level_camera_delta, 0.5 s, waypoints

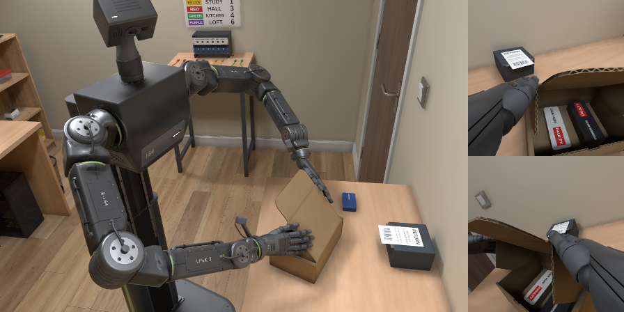R 87 775 797, 19 43 88, 98 -3 -20, 25, tips 44 87 64, 22 121 81, 3 129 86, -16 125 77, -33 103 72. L 172 768 944, -42 72 -55, -88 -17 44, 23, tips 37 -89 63, 23 -120 81, 4 -128 87, -15 -122 82, -33 -103 72. Base. Camera 912, -3 54 84, 100 6 0

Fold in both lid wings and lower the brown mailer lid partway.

R505495492499499499499t502500499i500500500m501500500r502492509l500500500 L510541481512551497503t509503501i500499500m500499498r500500500l500500500 B500500500
